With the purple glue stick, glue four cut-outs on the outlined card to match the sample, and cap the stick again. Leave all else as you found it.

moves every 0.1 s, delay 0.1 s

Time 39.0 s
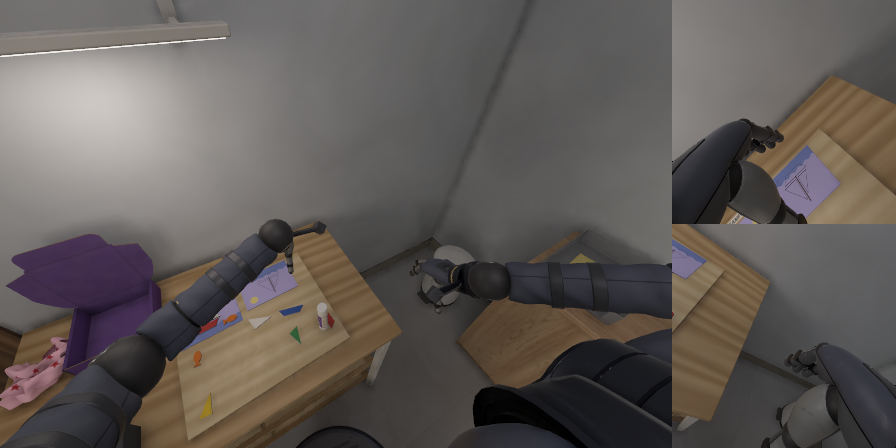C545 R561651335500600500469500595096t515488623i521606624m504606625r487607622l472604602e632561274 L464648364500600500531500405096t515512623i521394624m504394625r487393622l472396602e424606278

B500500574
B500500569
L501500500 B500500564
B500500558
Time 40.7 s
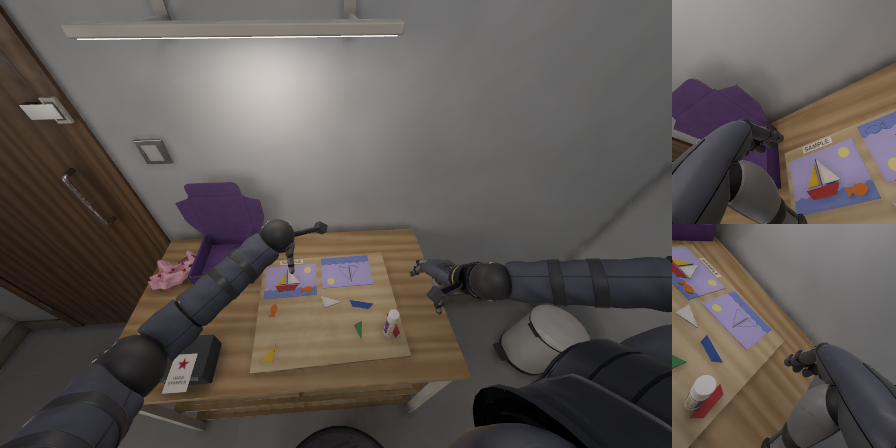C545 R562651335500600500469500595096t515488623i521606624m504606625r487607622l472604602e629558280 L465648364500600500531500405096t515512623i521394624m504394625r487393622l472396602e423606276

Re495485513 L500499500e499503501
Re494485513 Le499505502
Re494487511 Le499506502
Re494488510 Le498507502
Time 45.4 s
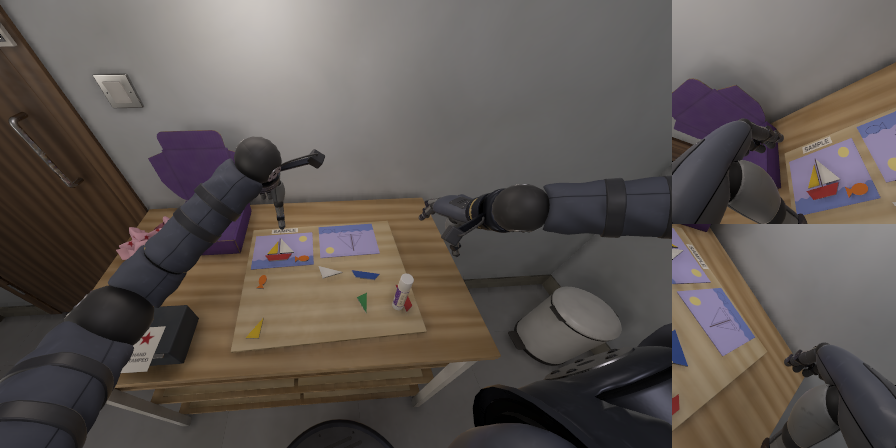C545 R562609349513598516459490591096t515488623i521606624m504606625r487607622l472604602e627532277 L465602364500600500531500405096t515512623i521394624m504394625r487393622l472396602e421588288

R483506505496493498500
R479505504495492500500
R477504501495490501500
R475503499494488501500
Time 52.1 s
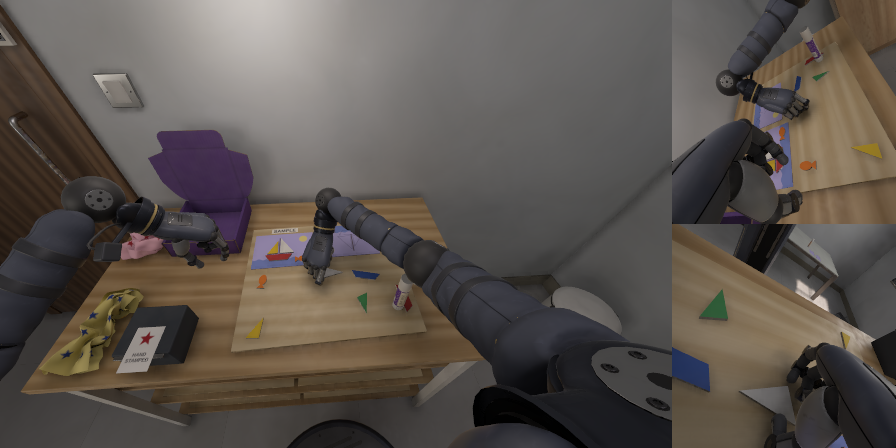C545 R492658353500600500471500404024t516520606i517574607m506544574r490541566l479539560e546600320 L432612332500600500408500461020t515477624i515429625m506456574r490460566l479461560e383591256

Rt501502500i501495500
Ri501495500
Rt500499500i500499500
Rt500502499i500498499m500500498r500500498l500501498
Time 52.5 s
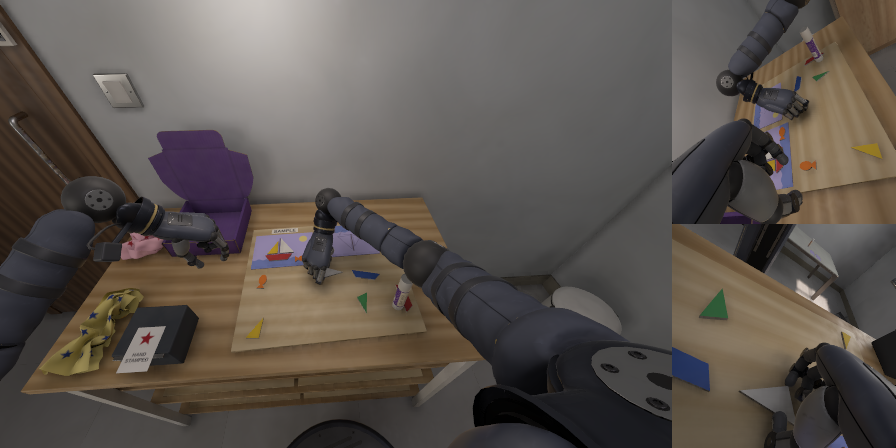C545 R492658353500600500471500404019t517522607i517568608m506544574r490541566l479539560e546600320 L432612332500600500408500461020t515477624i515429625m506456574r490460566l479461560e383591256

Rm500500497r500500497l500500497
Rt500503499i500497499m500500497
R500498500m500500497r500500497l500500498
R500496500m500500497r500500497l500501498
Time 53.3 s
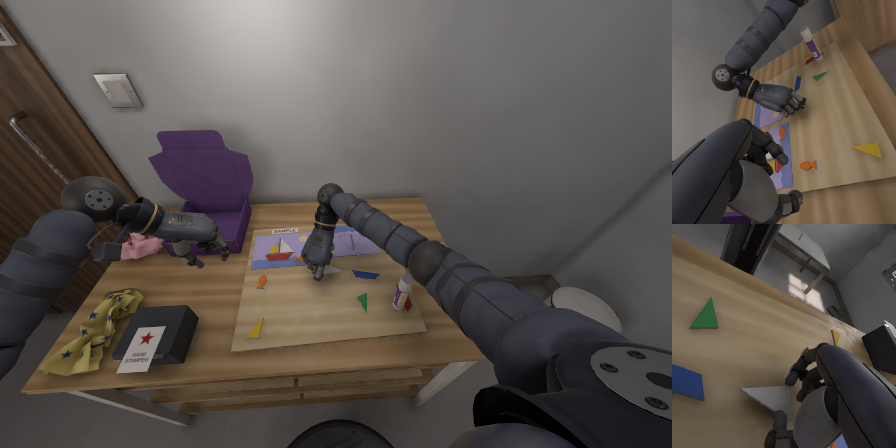C545 R492654353500600500464500407018t517523607i517569608m506544568r491540561l479540555e548600320 L432612332500600500408500461020t515477624i515429625m506456574r490460566l479461560e383591256

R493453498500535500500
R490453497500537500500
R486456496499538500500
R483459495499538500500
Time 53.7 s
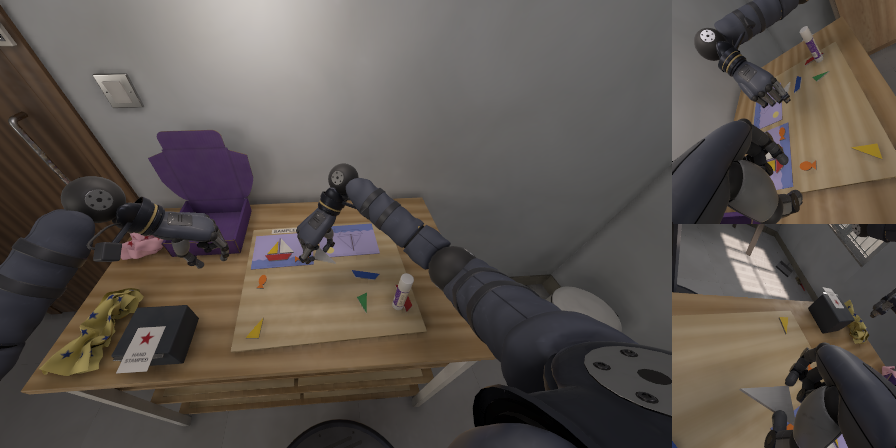C545 R489635352501600500426501433018t517523607i517569608m506544568r490541560l478541555e559603318 L432612332500600500408500461020t515477624i515429625m506456574r490460566l479461560e383591256

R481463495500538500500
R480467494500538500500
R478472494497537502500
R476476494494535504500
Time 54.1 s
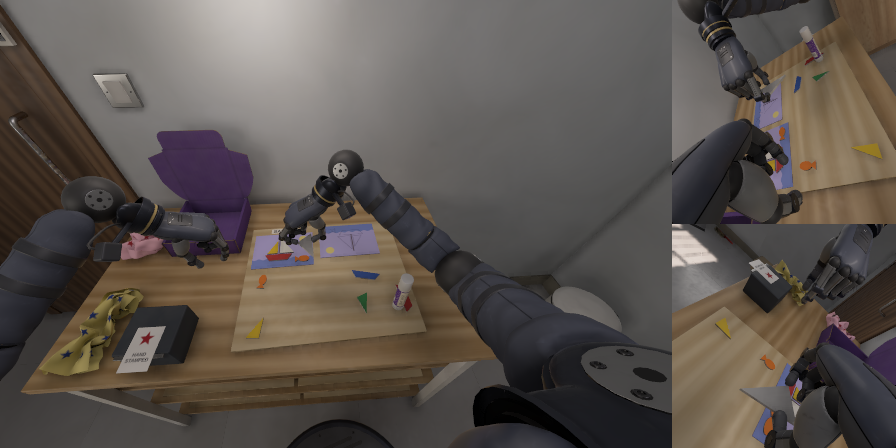C545 R481619350501600500402501483018t517523607i517569608m506544568r490541560l478541555e562604316 L432612332500600500408500461020t515477624i515429625m506456574r490460566l479461560e383591256

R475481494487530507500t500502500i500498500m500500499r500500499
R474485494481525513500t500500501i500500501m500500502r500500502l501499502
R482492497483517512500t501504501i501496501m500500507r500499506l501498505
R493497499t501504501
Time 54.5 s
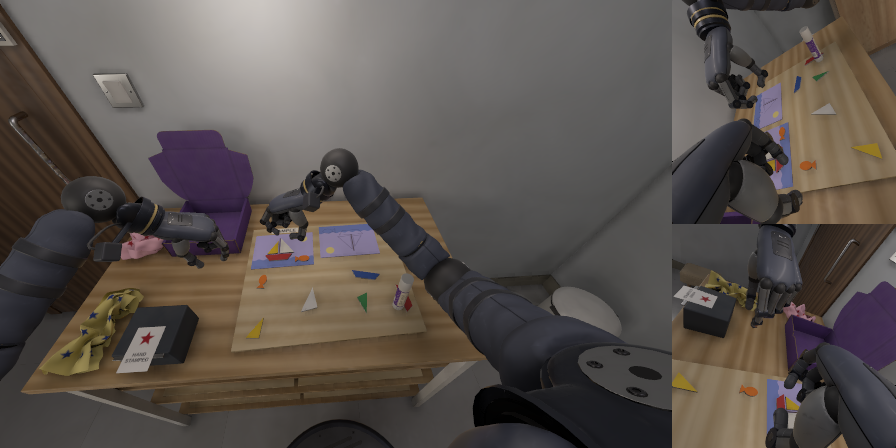C545 R469610347484597482406490531014t517525606i518565607m506544569r490541561l479540556e557608314 L432612332500600500408500461020t515477624i515429625m506456574r490460566l479461560e383591256

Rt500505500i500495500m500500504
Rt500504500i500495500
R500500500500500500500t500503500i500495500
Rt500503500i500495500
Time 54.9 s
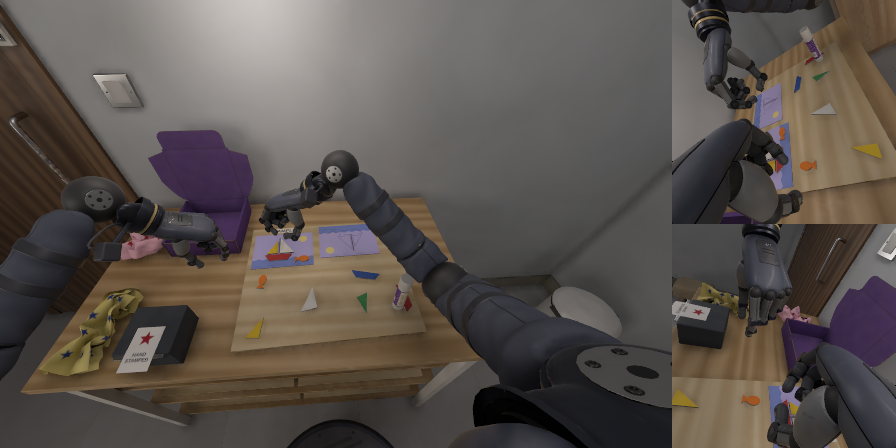C545 R468609346481596479407489534005t517531607i518559608m506544574r490540566l479539559e556609313 L432612332500600500408500461020t515477624i515429625m506456574r490460566l479461560e383591256

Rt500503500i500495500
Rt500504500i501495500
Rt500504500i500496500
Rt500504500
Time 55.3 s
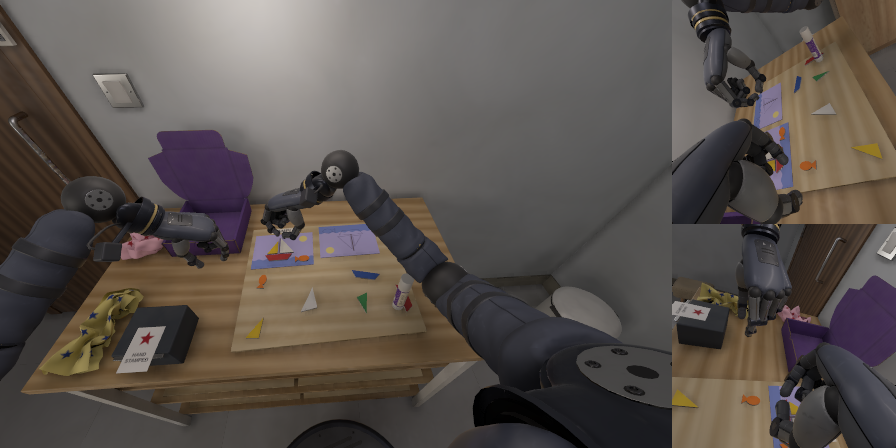C545 R468609346481596479407489535000t517535607i519553608m506543574r490540566l479539560e556609313 L432612332500600500408500461020t515477624i515429625m506456574r490460566l479461560e383591256

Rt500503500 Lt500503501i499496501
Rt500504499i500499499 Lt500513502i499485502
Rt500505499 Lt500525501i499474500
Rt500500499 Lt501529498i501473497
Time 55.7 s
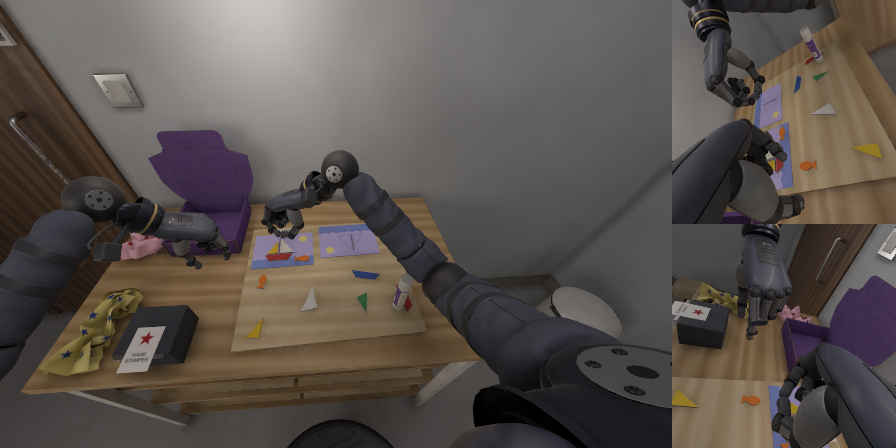C545 R468609346481596479407489535000t517539607i519552608m506543574r490540566l479539560e556609313 L432612332500600500408500461033t514486626i514418627m506456574r490460566l479461560e383591256

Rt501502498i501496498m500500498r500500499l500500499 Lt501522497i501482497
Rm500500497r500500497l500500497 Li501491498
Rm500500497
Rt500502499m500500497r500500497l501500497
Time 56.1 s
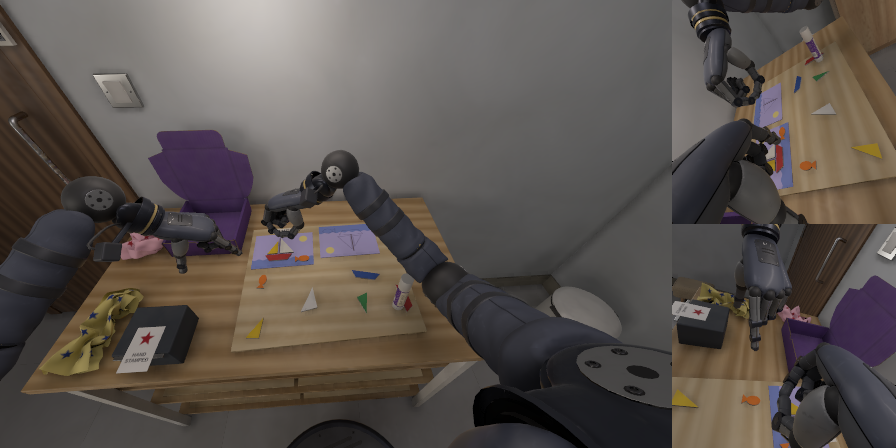C545 R468609346481596479407489535000t518539606i520551607m506544572r490540564l479539558e556609313 L432612332500600500408500461071t515511623i515394624m506456574r490460566l479461560e383591256

hold
Rt500499503i499501502m500500498r500500498l501501499
Rt501489513i496518516m500500501r500501500
Rt498468519i495540519m500500502r500500502l500500501
Rt496456513i495549510m500499503r500500503l500500502
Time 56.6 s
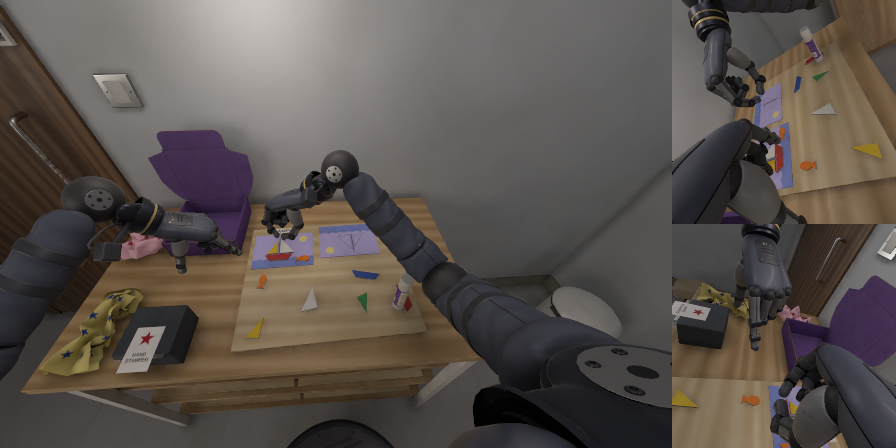C545 R468609346481596479407489535005t518532615i517562620m507544570r490541562l479540556e556609313 L432612332500600500408500461072t516512623i515395624m506456574r490460566l479461560e383591256

Rt498463504i500534500m500500504l500499503
Ri501516497r500500502l500500502
Rt500491498r500500502l500500502
hold
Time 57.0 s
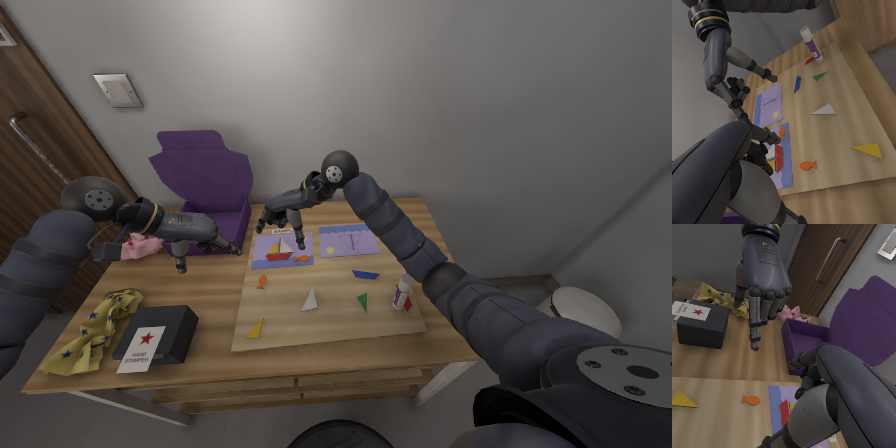C545 R468609346481596479407489535069t516490624i515604624m507543574r490540565l479539558e556609313 L432612332500600500408500461072t516512623i515395624m506456574r490460566l479461560e383591256

hold
Le495493499
Le491485498
Le489481497
Le490480498
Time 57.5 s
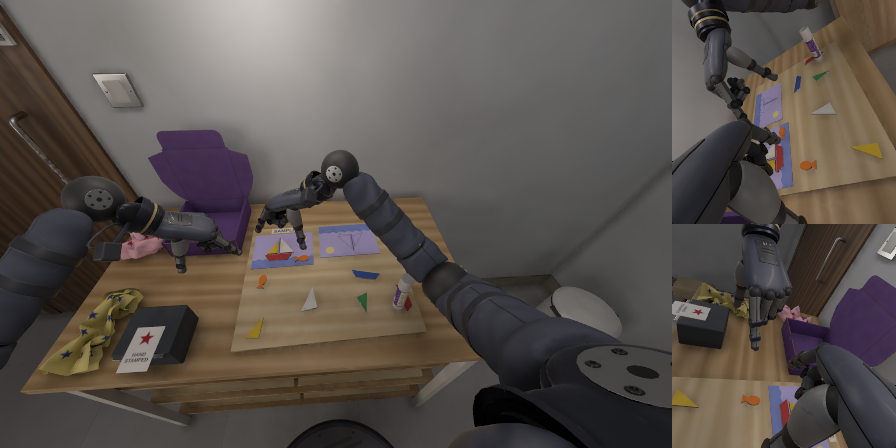C545 R468609346481596479407489535072t515488623i515605624m506543574r490540566l478539559e556609313 L432612332500600500408500461072t516512623i515395624m506456574r490460566l479461560e381588255

R502500500t500505502i500491502 L501501500500499500500t499490501i499505501e491484497
R508497500501497499500t500512502i500484502 L505503499500493500500t500484501i500511502e496496496
R518492499502494498500t500512501i500485501 L512507499500485500500t500485498i500512501
R531486499504490497500t500511500i500489500 L521512498500473500500t500488492i500507499
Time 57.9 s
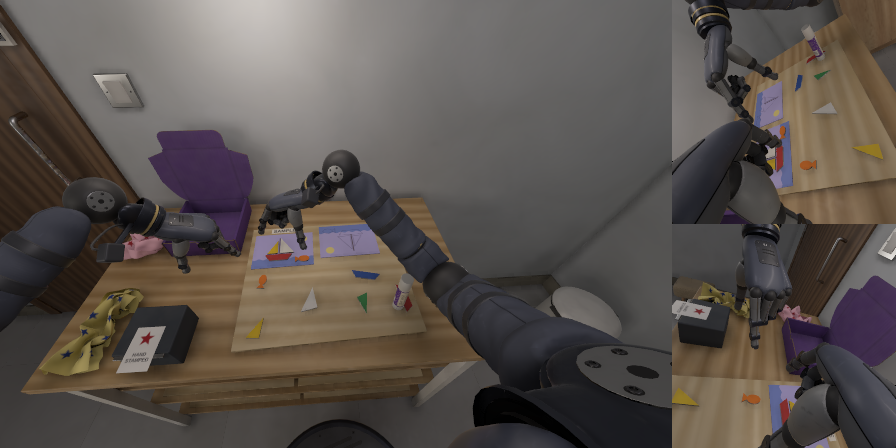C545 R470609346482596479406489533063t515492624i515596626m506543574r490540566l478539559e557609313 L433613331500600500410500457058t515503624i515403626m506456574r490460566l479461560e378582254

R542482499506486496500i500490500 L528517497500464500500t500489486
R548479499507484495500i500489500 L532520497500460500500t500497495i500507488
R550479498507483495500t500503498i500489499 L533521497500458500500t500497493i500510485
R551479499507483496500t500509500i500488500 L533521498500457500500t500494497i501506499r500500499l500500499
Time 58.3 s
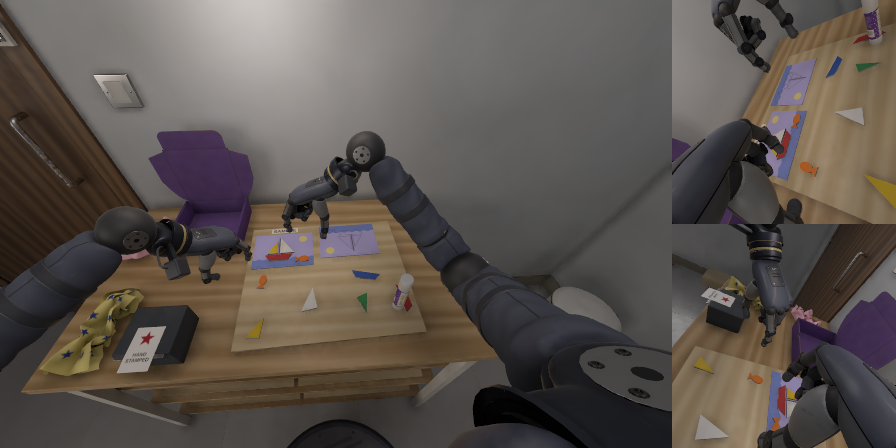C545 R486602346490598484401493515043t515504625i515581626m506543574r490540566l478539559e566604316 L443620331500600500439499420038t516488613i515413623m506456574r490460566l479461560e379587252

R550480499507483497500t500512500i500489500e537477504 L533521499501456500500t501482492i502515500m500500497r500500497l500500498
R549480498508483497500t500511500i500495500e542470503 L533521499501456500500t499497499i500502499m500501500r500500499l501500500
R546482498507485497500t500510500i500496500e541471499 L532522498501456500500t500492498i501512491m500500499r500500499l501500499
R535486499505489498500t500510500e531476497 L532523498500456500500t499510501i499492494m500500502r500500502l500500501e555527528
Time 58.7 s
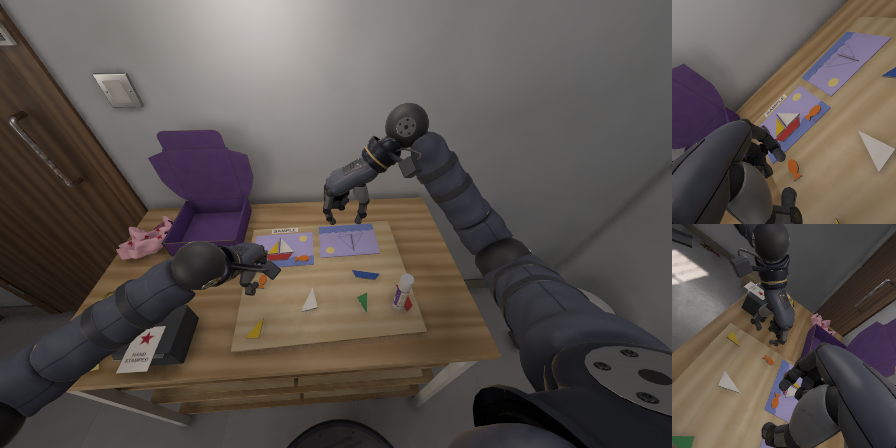C545 R507594346498600495401498489026t515515625i515568626m507543574r490540566l478539559e582594317 L457629330500600500498500400020t516477608i516428617m506457573r490460564l479461558e392599260

R522491499503492499500t500500499i500498500e522482497 L531524498500458501500l500500501e558523525
R509496500t501513497i502485496m500500498r500500499l500500499e512490498 L525520498500465501500i499491499
R502499500t500504500i500499500m499500500r500500501l501500500 L520517498499473501500
Rr500500501 L518515498499477500500e533503514
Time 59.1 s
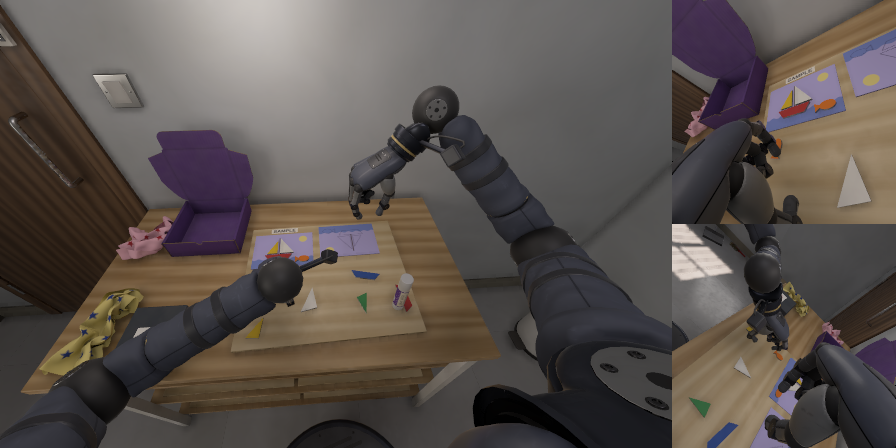C545 R518589346500600500403500477015t515523624i516563625m507543574r490540566l478539559e592586316 L470638329500600501554500416032t515486609i515420611m506457574r490460566l479461560e414610269

Rt500500501i500503501m500500501r500500501 L520518498499475500500e520473533
Rt499500500i499503500 L522524499500470500500e522455544
L520526500500468501500e531464535
L517523499500475500500e531485518
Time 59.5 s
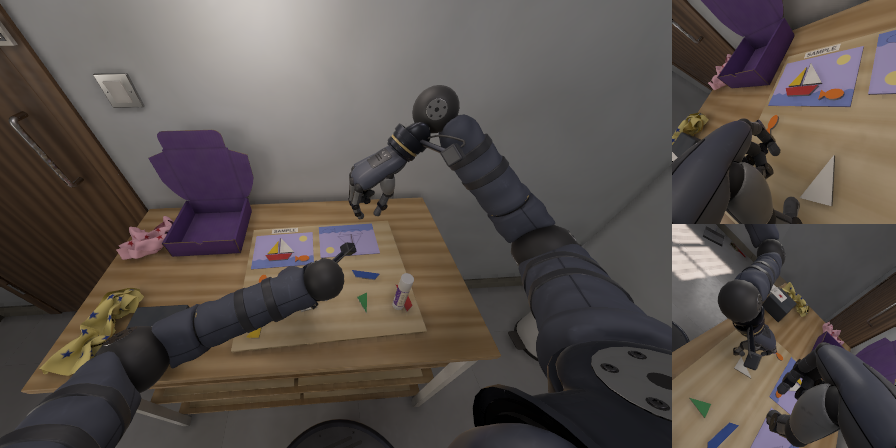C545 R518589346500600500403500477011t515527624i516563625m506544574r490540567l479539559e592586316 L478644328500600500578500437034t515487609i515420611m506457575r490460566l479461560e426601281

L511516498500484499500e522496507
Ri500501500 L505508499500492499500
hold
hold
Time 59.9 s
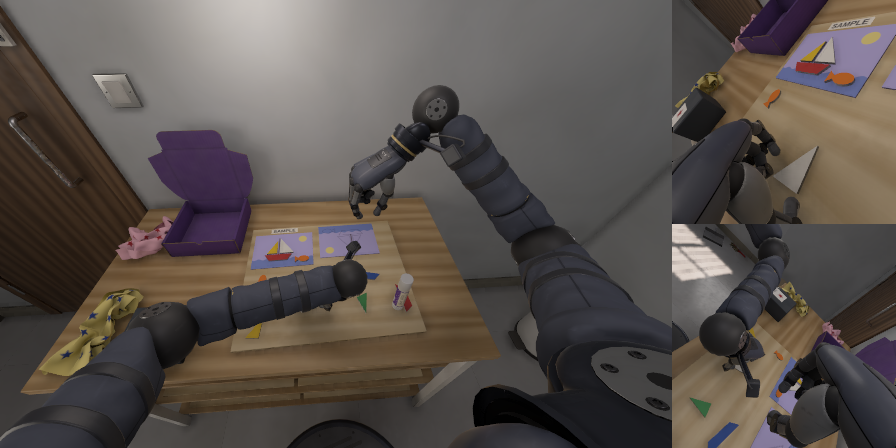C545 R518589345500600500403500477013t515527624i515565625m506544574r490540567l479539559e592586316 L484653327500600500594500466034t515487609i515420611m506457575r490460566l479461560e435598286

hold
Rt500495500i500505500 L500506500t501495497i501505497
R500499500 L499511499500501500500
L499511499t501495498i501504498
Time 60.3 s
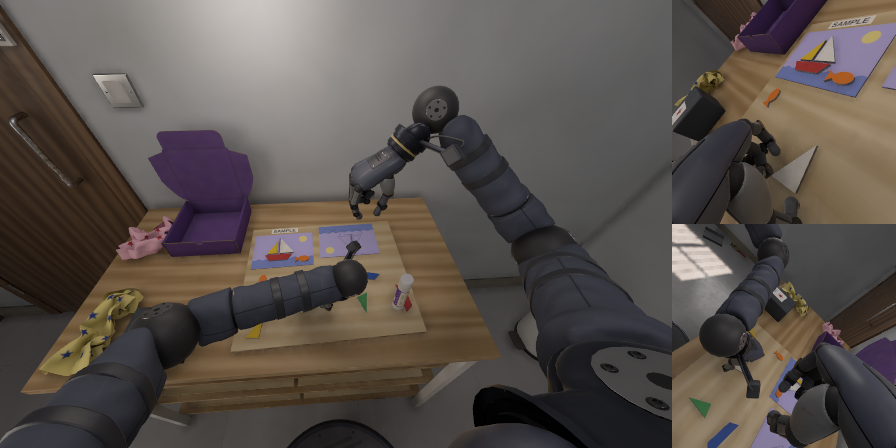C545 R518589345500600500403500477013t515527624i515566625m506544574r490540567l479539559e592586316 L484654327500600500594500466033t515486609i515420610m506457575r490460566l479461560e436598285

Ri500502500 L500507499t501495499i501505499
L500504500i501505500
L500501500i500505500
Lt500498500i500505500
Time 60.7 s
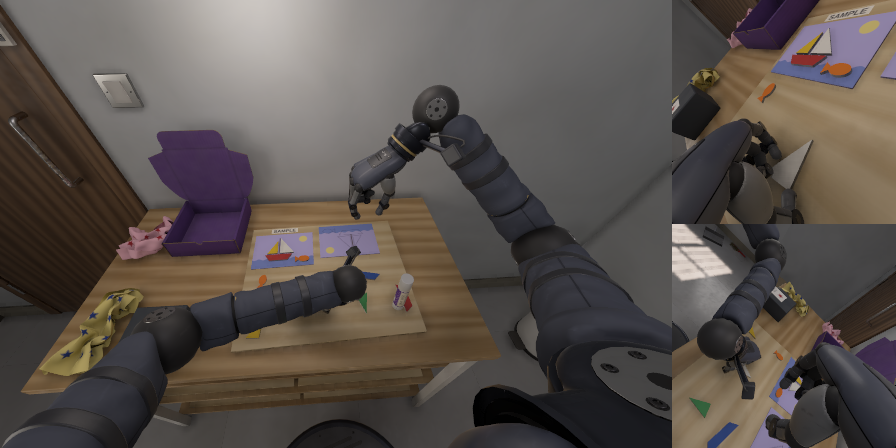C545 R518589346500600500403500477020t515522624i515571625m506544574r490540567l479539559e592586316 L484658327500600500594500465022t517479606i517428607m506457575r490460566l479461560e436600285

Li500505500
Lt500498500i500505500
Lt500499499i500501499m500500499r500500499
Lt500498499i500502499m500500497r500500497l500500498
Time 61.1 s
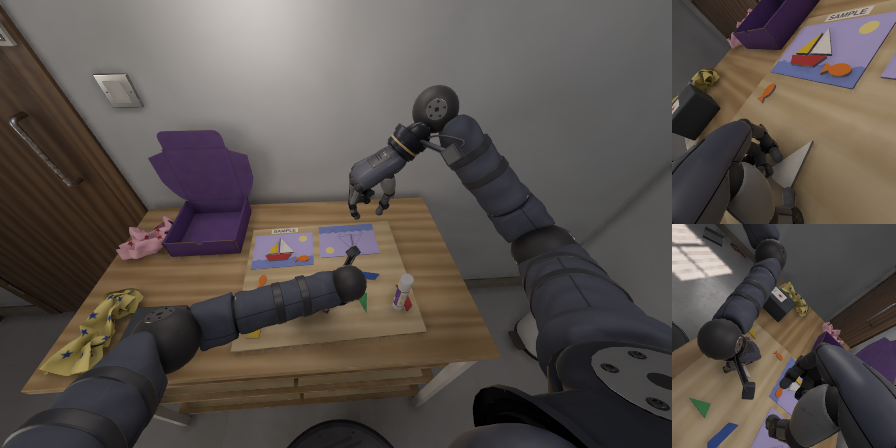C545 R518589346500600500403500477020t515522624i515571625m506544574r490540567l479539559e592586316 L484658327500600500594500465019t517478607i517432608m506457575r490460566l479461560e436600285

hold
L500498500t500497499i501504499m500500497r500500497l501500497
L500494500m500500497r500500497
L498487500502502497500m500500497l501499498
